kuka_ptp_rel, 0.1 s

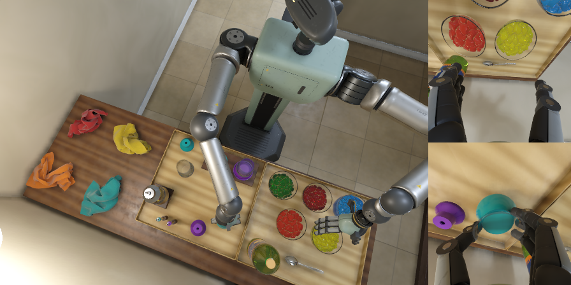R joints 96 1 -121 55 -58 18 29, 690 -20 98, 14 10 -98, -52 86 1, 58, tips 0 -40 144, 23 28 147, 0 36 147, -23 28 146. L joints 128 67 -124 110 -67 -3 42, 582 393 251, 42 0 -91, 0 100 0, 126, tips 0 76 145, 23 -74 147, 0 -74 147, -23 -74 147. Torso joints 809. Base. Camera 652 -85 1232, -25 -10 -96, -36 93 -1

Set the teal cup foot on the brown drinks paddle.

R: PTP_REL {A1 0.70, A2 4.30, A3 1.40, A4 7.95, A5 -0.49, A6 -3.42, A7 2.46}
R: GRIP(43.5)
L: PTP_REL {A1 -0.08, A2 0.10, A3 -0.05, A4 -0.01, A5 0.11, A6 -0.06, A7 -0.10}
SET_torso({t1 0.8})
